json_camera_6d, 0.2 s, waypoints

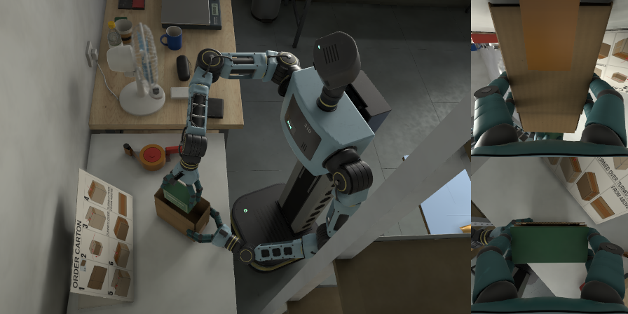R -189 121 1327, -29 71 64, -83 -52 21, 104, tips 19 -59 132, 19 61 132, -19 64 131, -19 -63 131. L -138 246 1469, -84 -51 21, -54 69 -48, 105, tips 19 60 131, 19 -61 131, -19 -62 131, -19 61 131. Base. Camera 1489, 10 -51 -85
{"right": {"position": [-0.189, 0.121, 1.327], "rotation": [-0.483, 0.470, -0.739, -0.827, -0.521, 0.210], "gripper": 0.104, "thumb": [0.019, -0.059, 0.132], "index": [0.019, 0.061, 0.132], "middle": [-0.019, 0.064, 0.131], "ring": [-0.019, -0.063, 0.131]}, "left": {"position": [-0.138, 0.246, 1.469], "rotation": [-0.104, 0.515, 0.851, -0.540, 0.689, -0.483], "gripper": 0.105, "thumb": [0.019, 0.060, 0.131], "index": [0.019, -0.061, 0.131], "middle": [-0.019, -0.062, 0.131], "ring": [-0.019, 0.061, 0.131]}, "base": [0.000, 0.000, 0.000]}

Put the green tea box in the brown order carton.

{"right": {"position": [-0.189, 0.120, 1.326], "rotation": [-0.483, 0.469, -0.739, -0.827, -0.521, 0.210], "gripper": 0.089, "thumb": [0.018, -0.043, 0.134], "index": [0.019, 0.032, 0.136], "middle": [-0.019, 0.033, 0.135], "ring": [-0.019, -0.035, 0.135]}, "left": {"position": [-0.137, 0.250, 1.467], "rotation": [-0.104, 0.515, 0.851, -0.537, 0.691, -0.484], "gripper": 0.090, "thumb": [0.019, 0.046, 0.134], "index": [0.019, -0.037, 0.135], "middle": [-0.019, -0.046, 0.134], "ring": [-0.019, 0.045, 0.135]}, "base": [-0.002, 0.000, -0.006]}
